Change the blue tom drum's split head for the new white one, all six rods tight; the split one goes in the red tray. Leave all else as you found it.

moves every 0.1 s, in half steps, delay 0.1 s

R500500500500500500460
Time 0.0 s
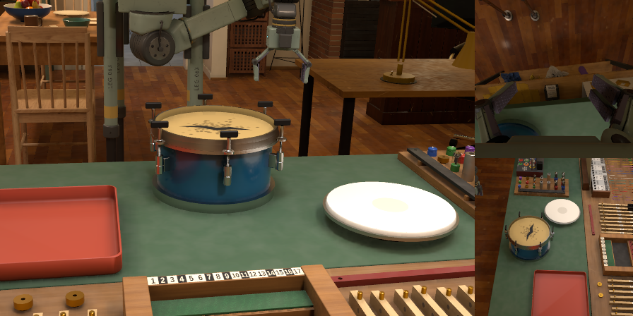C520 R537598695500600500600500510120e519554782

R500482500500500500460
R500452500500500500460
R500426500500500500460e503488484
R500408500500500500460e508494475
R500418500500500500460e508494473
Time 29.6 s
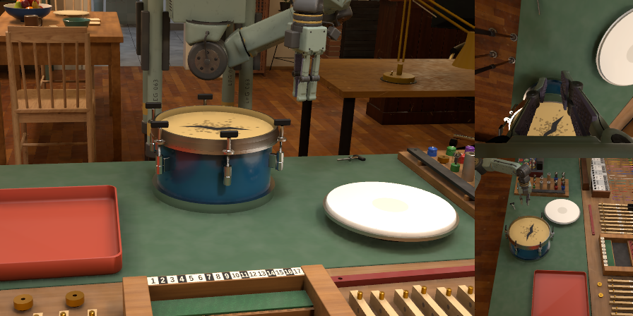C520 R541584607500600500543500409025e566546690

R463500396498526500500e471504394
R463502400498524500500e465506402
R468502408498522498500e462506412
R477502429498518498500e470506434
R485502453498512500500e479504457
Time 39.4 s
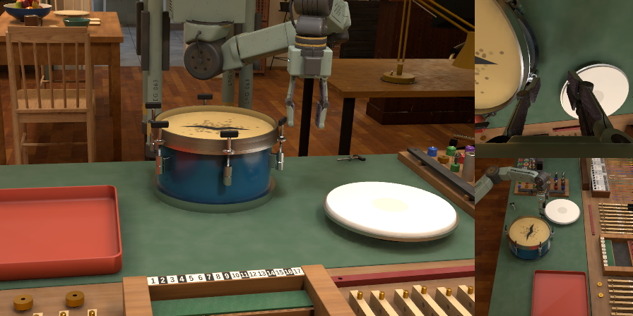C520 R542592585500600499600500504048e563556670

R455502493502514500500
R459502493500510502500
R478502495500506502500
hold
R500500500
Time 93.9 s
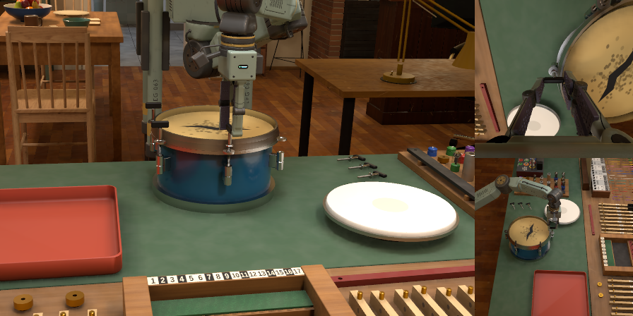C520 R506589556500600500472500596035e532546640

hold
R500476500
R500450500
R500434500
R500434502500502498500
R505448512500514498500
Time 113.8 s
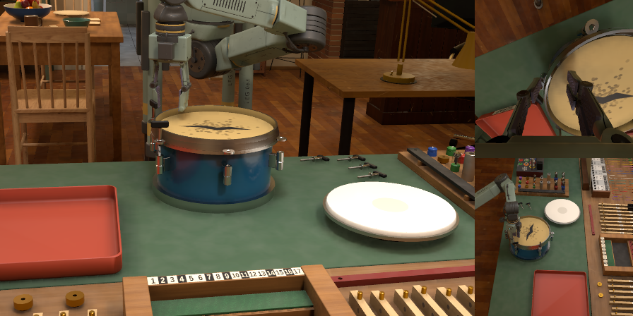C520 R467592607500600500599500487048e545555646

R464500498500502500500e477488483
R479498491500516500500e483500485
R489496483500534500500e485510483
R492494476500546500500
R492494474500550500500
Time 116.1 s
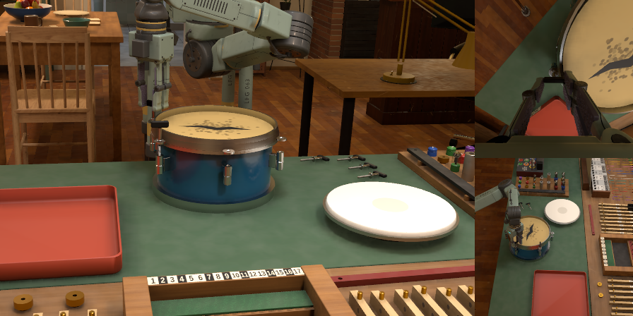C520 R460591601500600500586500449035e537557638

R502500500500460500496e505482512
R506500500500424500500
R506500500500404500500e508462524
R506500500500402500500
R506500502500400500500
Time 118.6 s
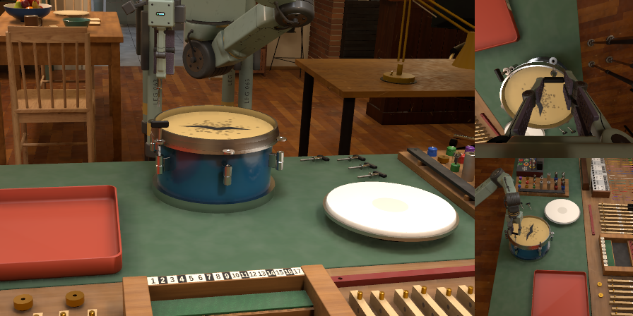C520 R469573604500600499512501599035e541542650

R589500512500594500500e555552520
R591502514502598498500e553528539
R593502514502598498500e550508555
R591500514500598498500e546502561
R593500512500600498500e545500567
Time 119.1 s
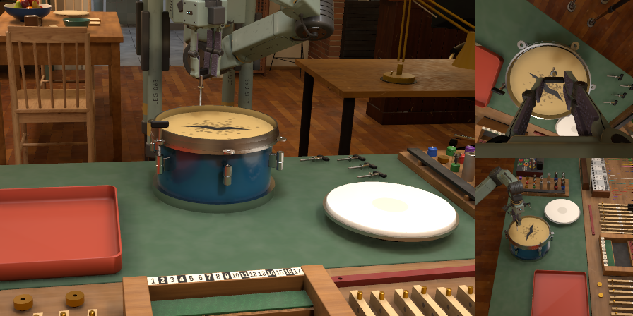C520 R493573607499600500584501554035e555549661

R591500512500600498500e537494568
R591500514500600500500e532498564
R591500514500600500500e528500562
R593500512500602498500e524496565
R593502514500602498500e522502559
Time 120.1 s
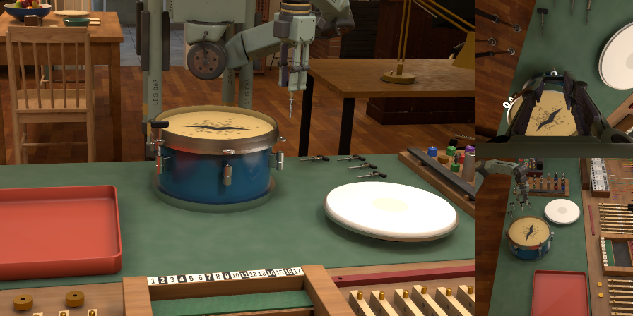C520 R540584616500600500557500418035e570553695

R550602527e522546555
R535602520e521556539
R523596513e516552527
R510582505e511542515
R502558502
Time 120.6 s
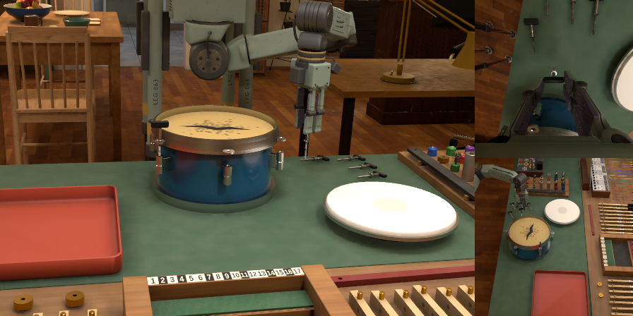C520 R548610620500600500556500417035e575566705

R500538500
R500524500
R500512500
hold
hold
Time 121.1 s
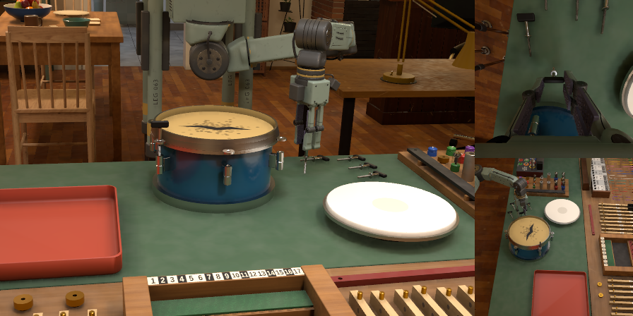C520 R548616620500600500556500417035e575569705

R506502504
R513502509
R521504515
R525506518
R531512520e500504528
R534518522
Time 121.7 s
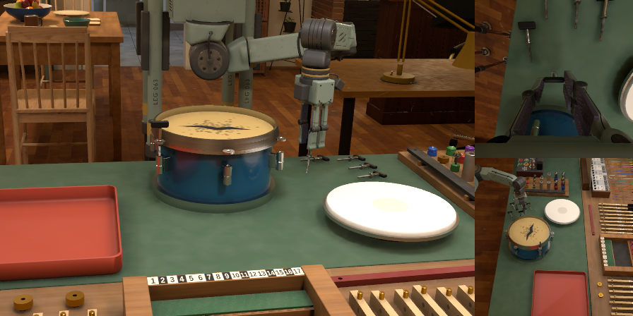C520 R553616623500600500555500417035e575571710

R534526522
R532530522
R529534520
R525534516
R519538513
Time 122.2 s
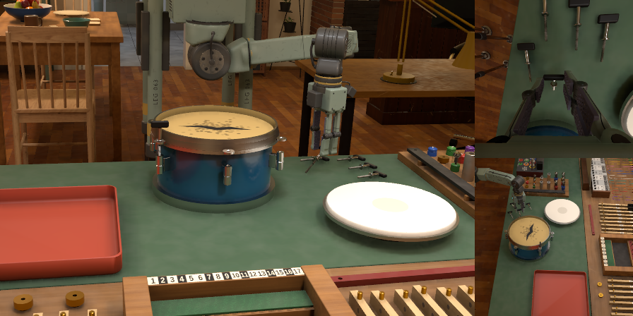C520 R561623629499600500556500417035e576576718

R515538511e499512516
R511534507
R508530505
R504522502
R502512502500498500510
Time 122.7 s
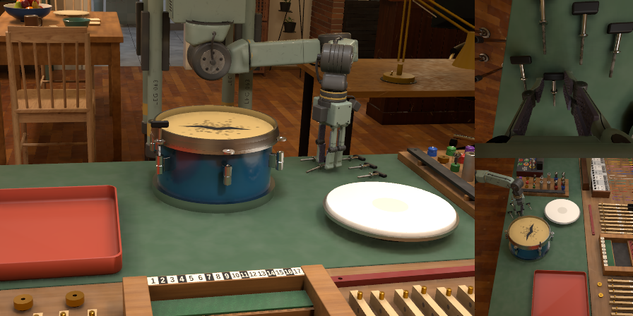C520 R564632631500600500555500417035e576580720

R500504500
hold
hold
hold
hold
R500470500
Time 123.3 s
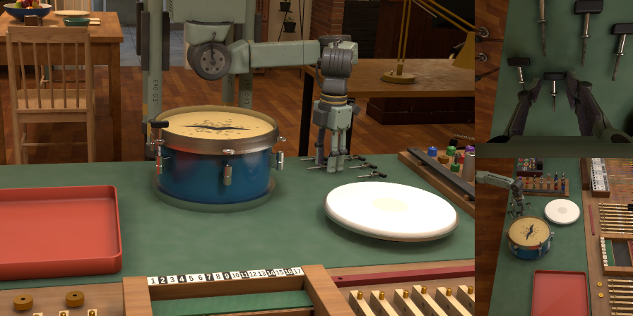C520 R564633631500600500556500417045e576580720

R498438498
R487410493e497452484
R475396486e492430476
R464388478e484404473
R460390477e480406469
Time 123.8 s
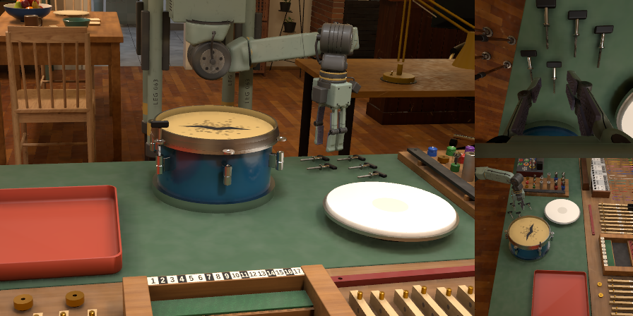C520 R561613629500600500556500417045e574565716

R456394475500502500500e481426461
R450400469500502500481e483442453
R439420460500504500500e482450443
R426442449500508500500e481458431
R412468440500510500500e481468419
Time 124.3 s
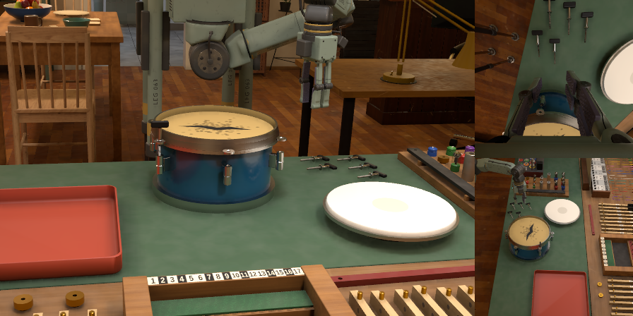C520 R547588621500600500554500416037e569549703

R405488434500512500500e478478413
R405500434500512500500e474482412
R405500434500512502500e470486410
R403500434500514502500e471504402
R403500432498514500500e469518394
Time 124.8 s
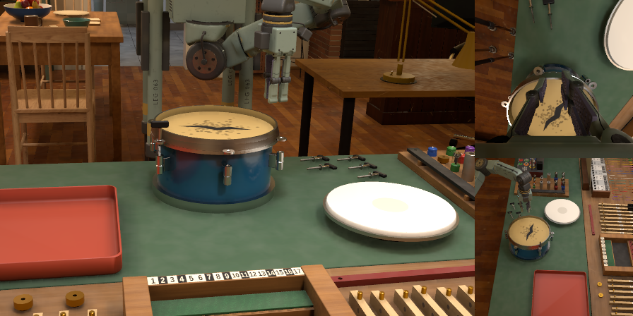C520 R522585603500600501545501411026e561545678

R403502430498512500500e459514398
R405502432498512500500e448500409
R401500432498514500500e438496412
R401498432498514500500e430496416
R405500432500514500500e427500421
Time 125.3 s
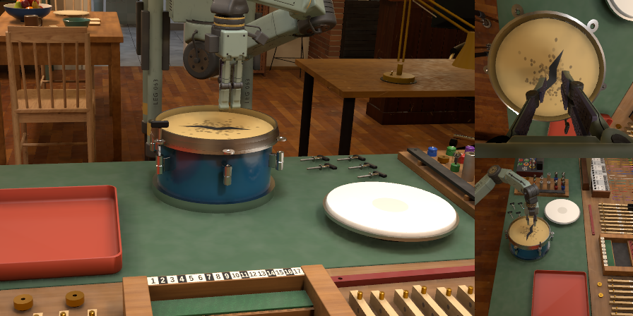C520 R496585586500600500533500406026e547546653

R403500432498514502500e421502423
R410500436498512502500e421504433
R420502443498510500500e424506443
R439500456498508500500e437504456
R456500469498506500500
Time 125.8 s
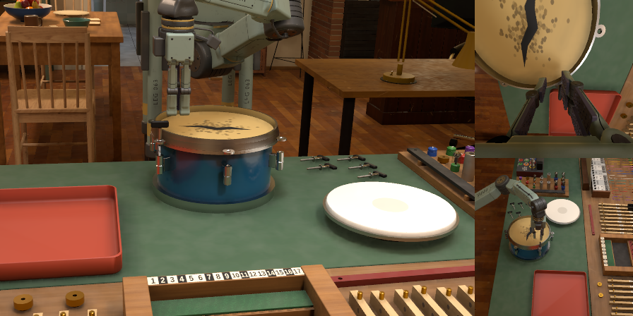C520 R473585570500600501523501403026e526547636

R483500483
R496500494
hold
hold
hold
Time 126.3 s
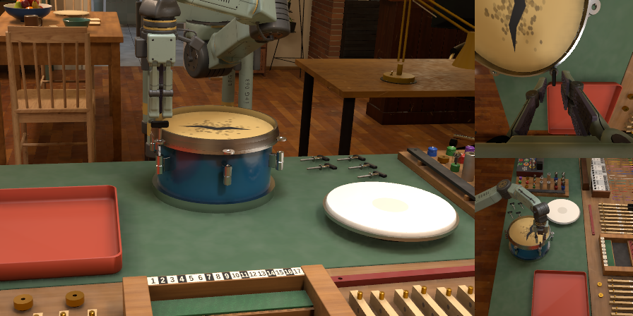C520 R469585567500600500521500402026e523547635

hold
hold
R500518500500500500497
R500534500
R502540500
R502530500
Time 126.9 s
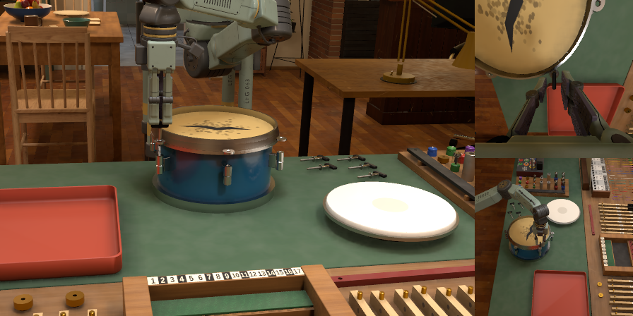C520 R469590567500600500521500402026e525550634

R500518500
R500506500
R500500500
R500498500500500500477
hold
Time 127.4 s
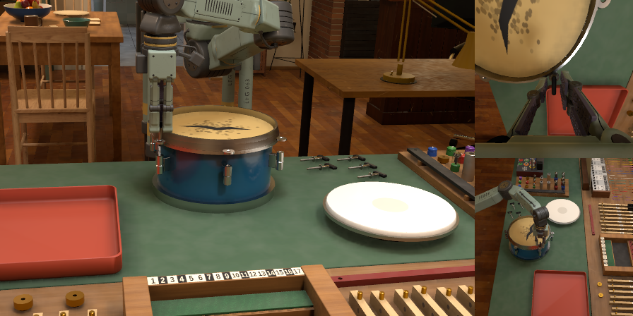C520 R469592567500600500521500402020e526551634

R500500500
hold
hold
hold
hold
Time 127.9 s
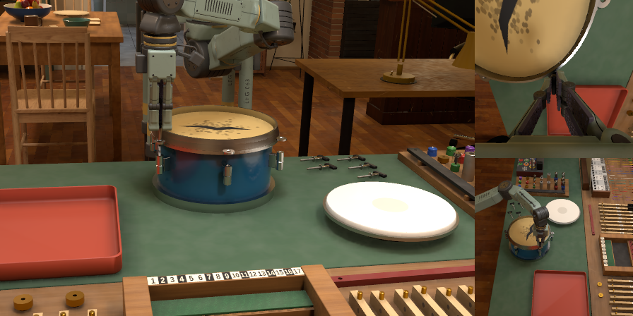C520 R469592567500600500521500402007e526551634

hold
R500500500500492500500e500492504
R500500500500454500500e498484506
R500500500500412500500
R500500500500388500500
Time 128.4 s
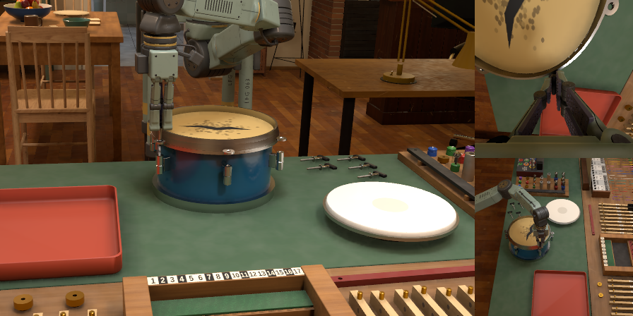C520 R469592567500600500549500413007e526549635

R500500500500384500500e500500502
R500500500500386500500
R500500500500388500500
R500500500500386500500e500500500
R500500500500386500500
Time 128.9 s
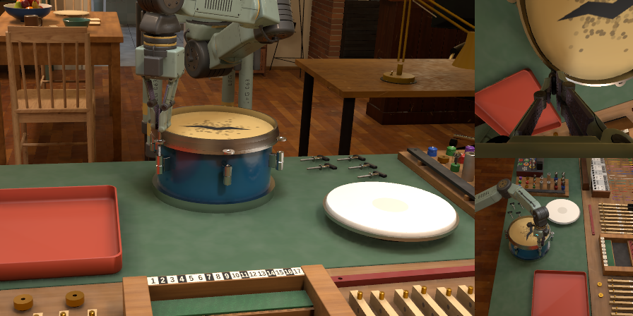C520 R469592567500600500600500498007e525548635

R500500500500386500500e502506498
R500500500500386500500
R500500500500388500500
R500500500500396500500e502504500
R500500500500432500500
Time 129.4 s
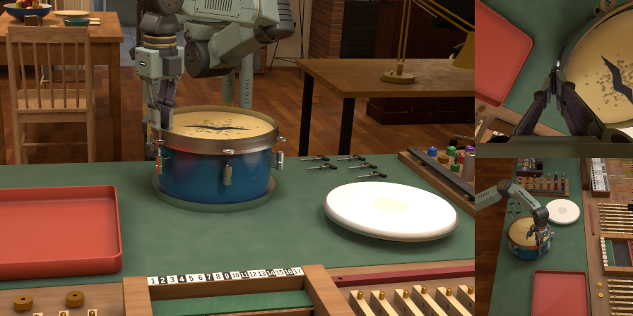C520 R469592567500600500556500583007e525548635

hold
hold
hold
R500500500500500500540
R500500500500500500540
R500500500500500500540
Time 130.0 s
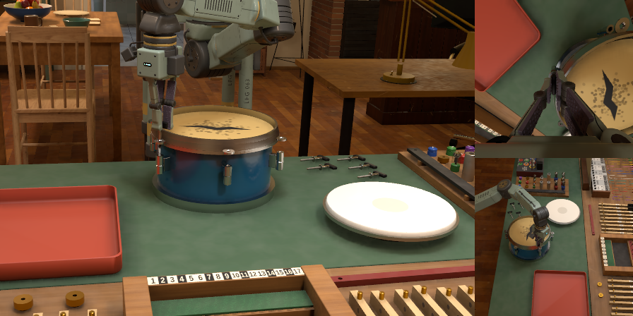C520 R469592567500600500545500589008e525549635

R500500500500500500537
hold
hold
hold
hold
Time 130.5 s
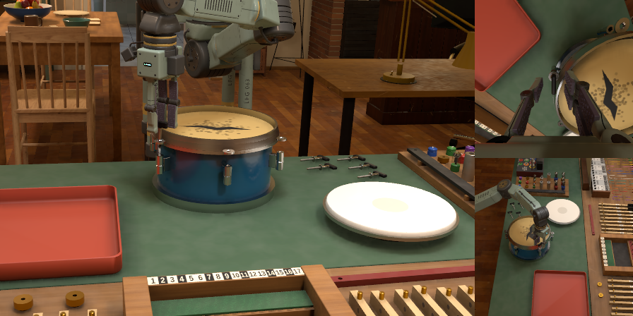C520 R469592567500600500545500589048e525549635

R514500501500502500500
R536500502500508500500
R544500505500512500500
R535502514500514500500
R524502524500514500500
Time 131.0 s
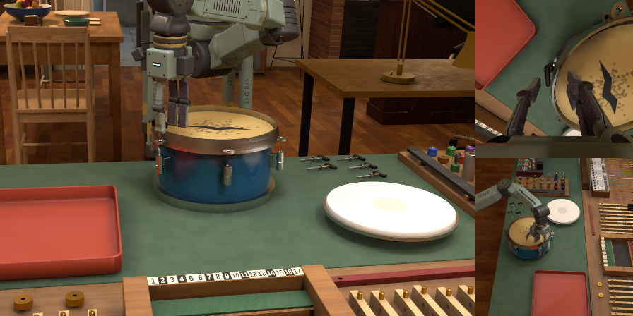C520 R476592567500600500550500586048e531550637

R524500534500514500500
R518500535502514500500
R504498528502514500500
R479500523500514500500
R460500531500514500500e496492502
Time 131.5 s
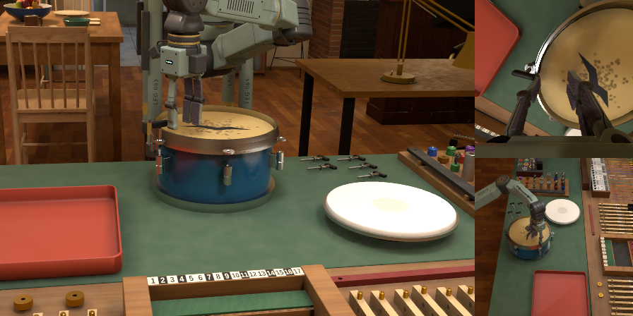C520 R479592575500600500561500579048e537550642

R456500525500514500500
R466500502502514500500
R474502478502514500500
R474502464500514500500
R482502463500512500500
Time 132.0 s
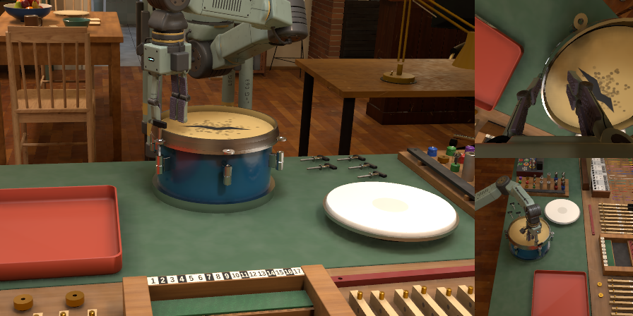C520 R470592576500600500571500571047e531550638

R498500468500512500500
R522500466498512500500
R539500455498514500500e496506494
R544500461500514500500e500504498
R537500486500512500500
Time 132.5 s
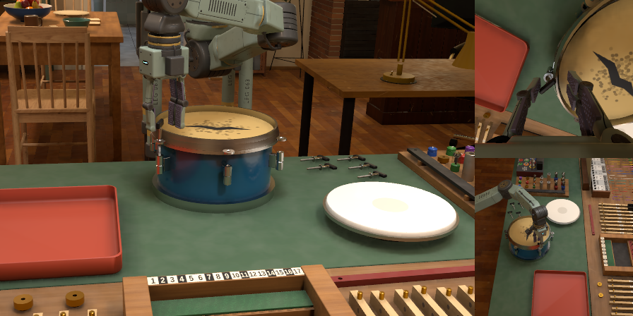C520 R473592566500600500579500562048e528552635

R533500512498512500500
R538500524498514500500
R530500528500514500500
R512500525502514500500
R490498531502514500500
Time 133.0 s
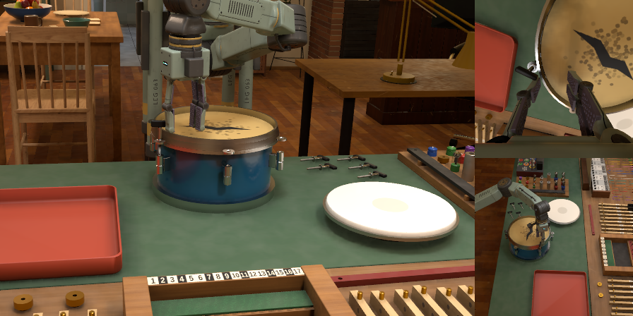C520 R482592569499600500586501552048e536553639

R475500544500514498500e511492513
R469498540500514500500e505490510
R471496514500514500500
R469500488502514500500
R462502476500512500500
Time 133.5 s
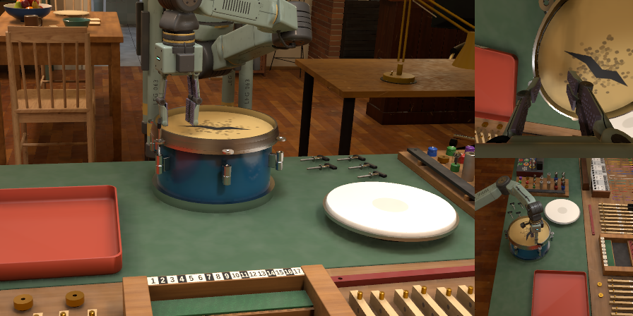C520 R476592576500600500591500540047e535552639

R466502472500512500500
R484502471500514500500
R505502462500514500500
R518500445498512500500
R525500448498512500500e481504487
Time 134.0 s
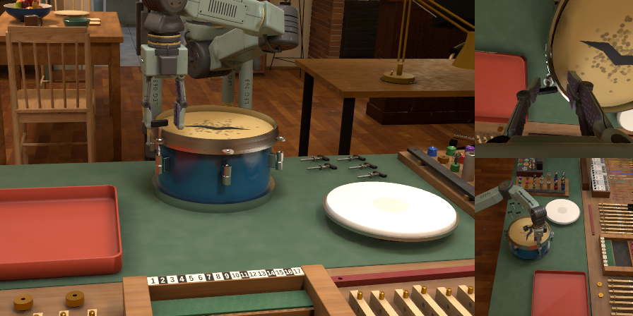C520 R471592568500600500596500529048e527554633

R528502472500514500500e498500498
R534500498500514500500
R545500509500512500500
R541500513500512500500
R521500519500514500500
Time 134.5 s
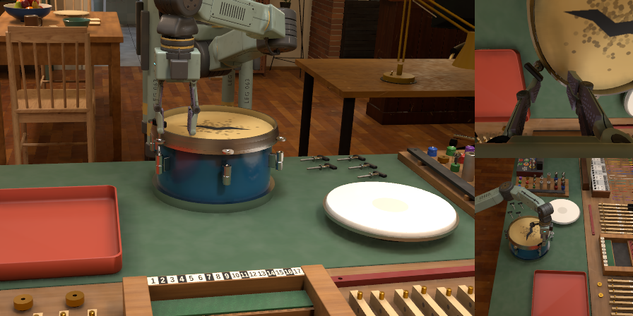C520 R480592563500600500598500517048e531555635

R502500532500514500500
R493500551500514498500e530494524
R487500547500514500500
R478498524500514500500
R468500500502514500500
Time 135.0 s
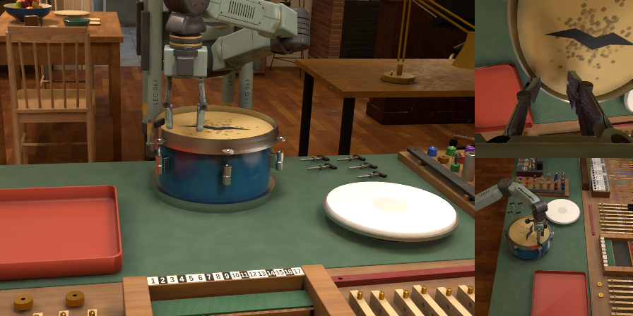C520 R480592573500600499600500505048e536555639

R455500493502514500500
R459500493500510500500
hold
hold
hold
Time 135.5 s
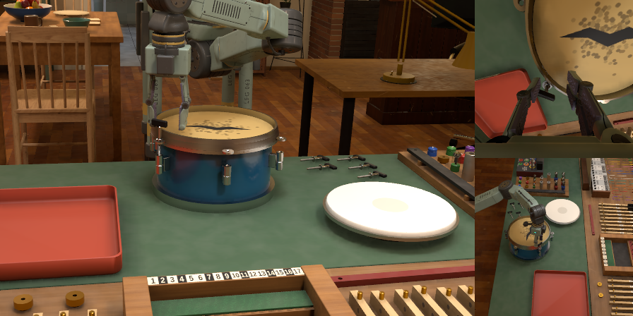C520 R472592572500600500600500496048e532555635

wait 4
R500502498
hold
hold
hold
R499500486500506500500
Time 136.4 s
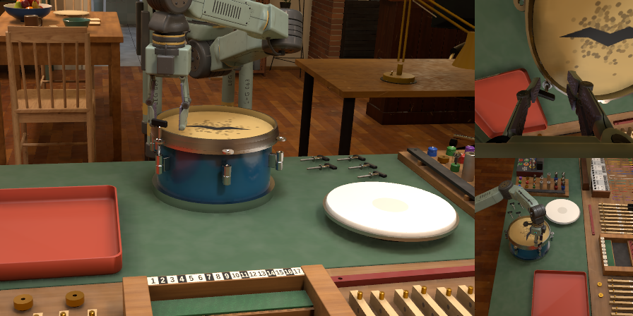C520 R472592572500600500600500496048e532555635

R496500472500510500500
R497502450500512500500e465498480
R498502440498512500500
R509500453498508500500
R523500480
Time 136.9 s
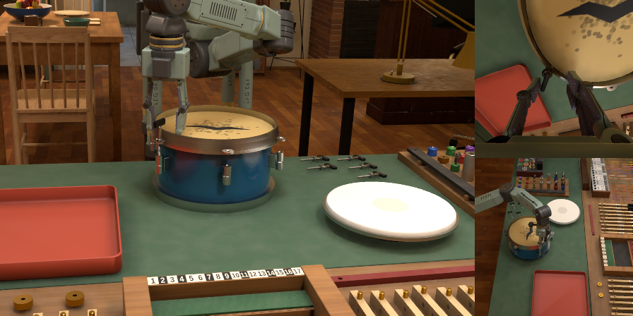C520 R472592561500600500599500487048e524556631

R542500493
R548500499
R539500509
R518500525
R509500546e538494526
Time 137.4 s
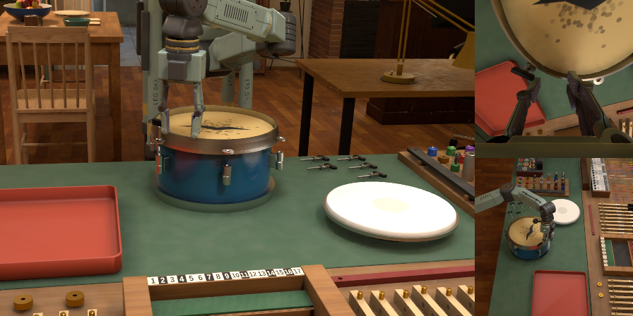C520 R481592561500600500599500487048e530557634

R502500558e542492531
R491498545
R475500520
R460502505
R450500501
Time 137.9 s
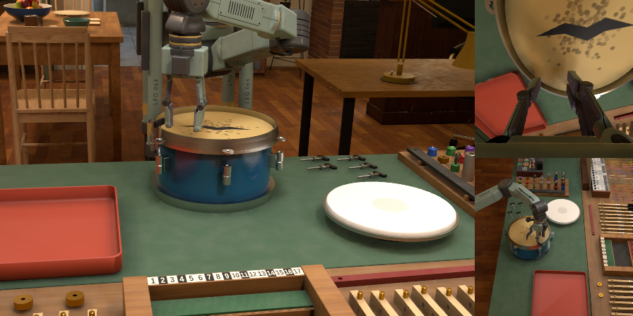C520 R479592571500600500599500487047e535556637

R452500499
R464500498500502500500
R479498491500518500500
R491496485500534500500e481498489
R493494478500546500500e479500487
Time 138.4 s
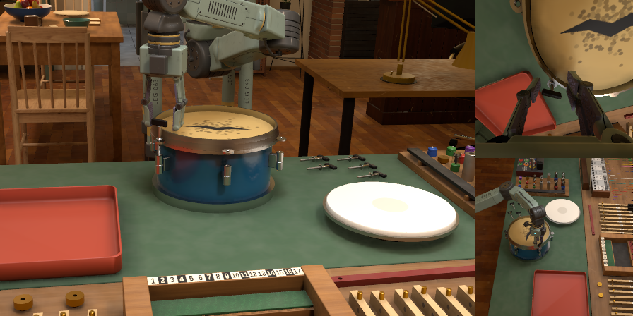C520 R470592570500600500598500478048e528556633

R492494474500548500500e477502487
R493496478500540500500
R497498486500528500500
R498498494500516500500
hold
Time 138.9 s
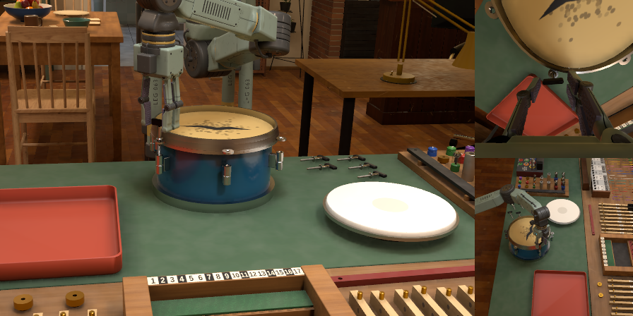C520 R468591565500600500584500446048e524557631

hold
hold
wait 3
R500498500500486500500
R500498500500474500484
R498498502500478500500
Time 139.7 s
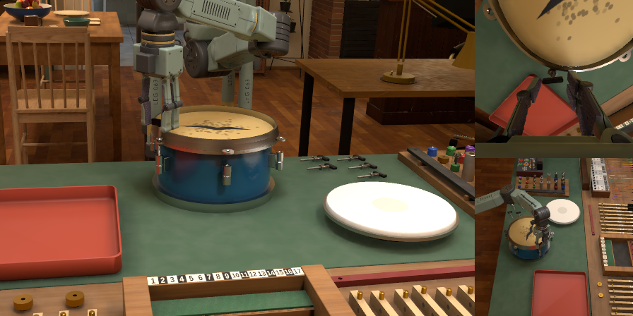C520 R468591565500600500587500451048e524556631

hold
R500500500
hold
hold
R500500500498494500496
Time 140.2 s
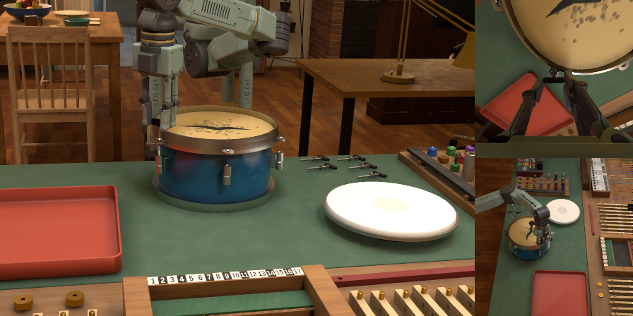C520 R468590565500600500590500457035e524556631

R504500498498456500500e502490504
R506500498500414500500
R508500499500394500500e503482508
R508500499500388500500e505480512
R506500502500388500500e503480510
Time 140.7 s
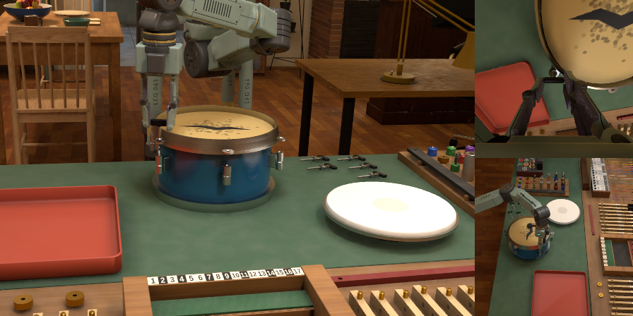C520 R469590565500600500599500516035e525553633

R506498504500390500500
R504498504500392500500e503480512
R504498506500390500500
R502498506500390500500e503476514
R502500506500388502500e504490506
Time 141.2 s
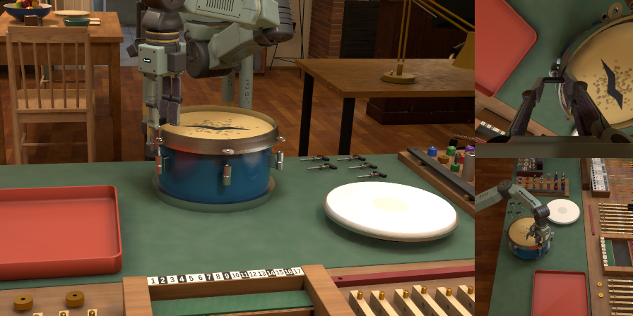C520 R470590566500600500540500592035e526548635

R500494506500388500500
R498492506500396500500
R498492504500432500500
R500496502
hold
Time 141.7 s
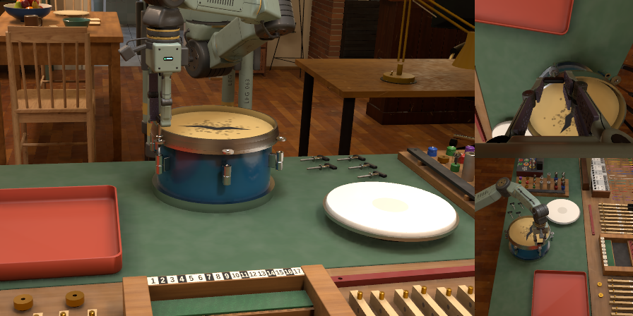C520 R470589567500600500462500592035e526546637

R500500500500500500500
hold
R500496500
R500476500
R500452500
R500436500
